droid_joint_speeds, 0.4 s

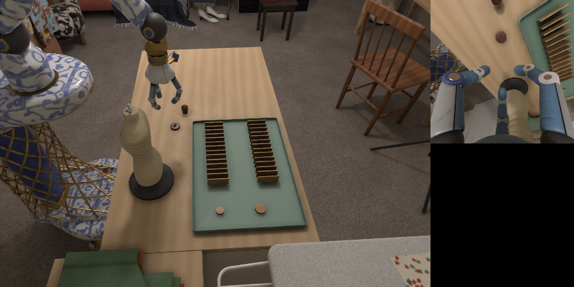R joints 3 34 -12 102 7 47 43, 510 -104 178, -3 -2 -100, 49 -87 0, 50, tips 0 -33 146, 29 16 146, -28 16 147. Torso joints 590. Base. Camera 638 -859 803, 4 66 -75, 100 -7 0

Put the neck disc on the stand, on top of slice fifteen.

[0.04, 0.43, 0.28, -0.01, -0.05, -0.49, -0.51, 0.65, 0.000, 0.000, 0.000, 0.000, 0.000, 0.000, 0.000, 0.000, 0.000, 0.000, 0.000, 0.000, 0.000]
